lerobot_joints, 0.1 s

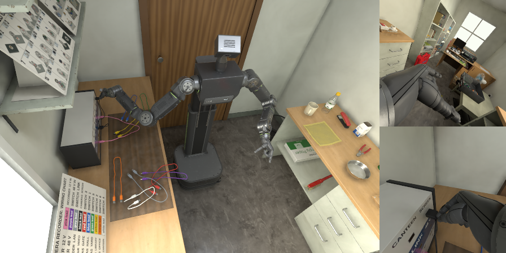R joints 28 48 128 91 -45 -52 45, -186 -744 198, -1 -64 -77, -100 1 0, 0, tips 10 39 105, 16 43 106, 5 38 54, -8 36 47, -18 35 43. L joints -2 47 -21 128 3 -43 125, 500 184 201, 56 -74 -37, -76 -64 12, 61, tips 13 11 103, 13 -88 104, 5 -37 62, -8 -34 56, -18 -32 50. Torso joints 809. Base. Camera 1061 -503 1282, -61 22 -76, 25 97 8
{"right_j1.pos": 28.0, "right_j2.pos": 48.0, "right_j3.pos": 128.2, "right_j4.pos": 90.6, "right_j5.pos": -45.4, "right_j6.pos": -51.9, "right_j7.pos": 44.7, "right_grip.pos": 0, "right_thumb_x.pos": 9.7, "right_thumb_y.pos": 38.6, "right_thumb_z.pos": 104.6, "right_index_x.pos": 16.3, "right_index_y.pos": 42.9, "right_index_z.pos": 105.6, "right_middle_x.pos": 5.2, "right_middle_y.pos": 37.8, "right_middle_z.pos": 53.8, "right_ring_x.pos": -8.1, "right_ring_y.pos": 35.6, "right_ring_z.pos": 47.3, "right_little_x.pos": -18.2, "right_little_y.pos": 34.6, "right_little_z.pos": 43.0, "left_j1.pos": -1.6, "left_j2.pos": 46.8, "left_j3.pos": -21.0, "left_j4.pos": 128.0, "left_j5.pos": 2.7, "left_j6.pos": -42.6, "left_j7.pos": 124.9, "left_grip.pos": 75, "left_thumb_x.pos": 12.7, "left_thumb_y.pos": 10.6, "left_thumb_z.pos": 103.2, "left_index_x.pos": 13.1, "left_index_y.pos": -88.3, "left_index_z.pos": 104.1, "left_middle_x.pos": 4.7, "left_middle_y.pos": -37.0, "left_middle_z.pos": 62.1, "left_ring_x.pos": -8.5, "left_ring_y.pos": -33.8, "left_ring_z.pos": 55.6, "left_little_x.pos": -18.3, "left_little_y.pos": -32.4, "left_little_z.pos": 50.3, "t1.pos": 808.8, "forward.pos": 0.0, "left.pos": 0.0, "turn_left.pos": 0.0}

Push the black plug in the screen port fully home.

{"right_j1.pos": 28.0, "right_j2.pos": 47.7, "right_j3.pos": 128.0, "right_j4.pos": 91.8, "right_j5.pos": -44.1, "right_j6.pos": -52.6, "right_j7.pos": 43.4, "right_grip.pos": 14, "right_thumb_x.pos": 13.1, "right_thumb_y.pos": 21.8, "right_thumb_z.pos": 104.5, "right_index_x.pos": 13.8, "right_index_y.pos": 59.3, "right_index_z.pos": 106.0, "right_middle_x.pos": 5.2, "right_middle_y.pos": 36.6, "right_middle_z.pos": 60.9, "right_ring_x.pos": -8.1, "right_ring_y.pos": 34.0, "right_ring_z.pos": 53.4, "right_little_x.pos": -17.2, "right_little_y.pos": 33.2, "right_little_z.pos": 47.4, "left_j1.pos": -1.7, "left_j2.pos": 46.8, "left_j3.pos": -21.0, "left_j4.pos": 128.0, "left_j5.pos": 2.7, "left_j6.pos": -42.6, "left_j7.pos": 124.9, "left_grip.pos": 75, "left_thumb_x.pos": 12.6, "left_thumb_y.pos": 10.3, "left_thumb_z.pos": 103.3, "left_index_x.pos": 13.3, "left_index_y.pos": -89.1, "left_index_z.pos": 104.2, "left_middle_x.pos": 4.7, "left_middle_y.pos": -36.9, "left_middle_z.pos": 62.0, "left_ring_x.pos": -8.5, "left_ring_y.pos": -34.2, "left_ring_z.pos": 55.5, "left_little_x.pos": -18.1, "left_little_y.pos": -32.2, "left_little_z.pos": 50.5, "t1.pos": 808.8, "forward.pos": 0.0, "left.pos": -0.2, "turn_left.pos": 0.1}
